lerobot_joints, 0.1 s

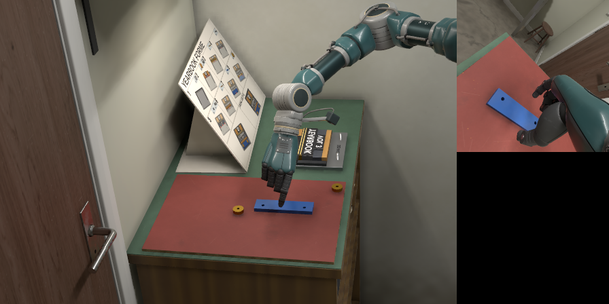R joints 76 57 -93 101 101 -44 -51, 520 -134 59, 15 -3 -99, 14 99 -1, 46, tips 15 5 124, 15 88 125, 7 43 74, -10 40 66, -22 39 59. Torso joints 736. Base. Camera 475 1349 1096, 9 -85 -52, -99 -6 -9
{"j1.pos": 75.7, "j2.pos": 56.8, "j3.pos": -93.4, "j4.pos": 100.7, "j5.pos": 100.5, "j6.pos": -43.5, "j7.pos": -50.5, "grip.pos": 47, "thumb_x.pos": 15.3, "thumb_y.pos": 5.2, "thumb_z.pos": 124.4, "index_x.pos": 15.4, "index_y.pos": 87.9, "index_z.pos": 125.3, "middle_x.pos": 6.6, "middle_y.pos": 43.4, "middle_z.pos": 73.9, "ring_x.pos": -10.1, "ring_y.pos": 40.1, "ring_z.pos": 65.8, "little_x.pos": -21.7, "little_y.pos": 39.3, "little_z.pos": 59.1, "t1.pos": 735.9, "forward.pos": 0.0, "left.pos": 0.0, "turn_left.pos": 0.0}

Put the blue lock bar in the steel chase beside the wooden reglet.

{"j1.pos": 74.8, "j2.pos": 56.5, "j3.pos": -93.5, "j4.pos": 100.2, "j5.pos": 100.2, "j6.pos": -42.8, "j7.pos": -50.9, "grip.pos": 36, "thumb_x.pos": 15.3, "thumb_y.pos": 13.7, "thumb_z.pos": 124.4, "index_x.pos": 15.4, "index_y.pos": 78.9, "index_z.pos": 125.3, "middle_x.pos": 6.5, "middle_y.pos": 43.6, "middle_z.pos": 73.1, "ring_x.pos": -10.2, "ring_y.pos": 40.2, "ring_z.pos": 65.5, "little_x.pos": -21.5, "little_y.pos": 39.6, "little_z.pos": 59.0, "t1.pos": 735.9, "forward.pos": -0.1, "left.pos": 0.0, "turn_left.pos": 0.0}
